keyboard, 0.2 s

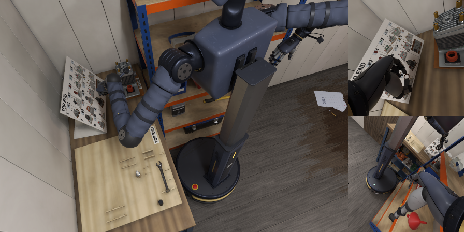R 581 893 949, 0 100 0, -88 0 -47, 96, tips 15 -12 123, 21 106 124, 4 106 125, -13 107 122, -28 104 102. L -395 954 780, -3 100 -2, 81 1 -59, 7, tips 17 -30 107, 18 -61 108, 6 -44 68, -10 -41 60, -22 -40 55. Base. Camera 1135, -3 83 55, 100 4 0

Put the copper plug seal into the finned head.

L> r7 w40 e7 j1 x7
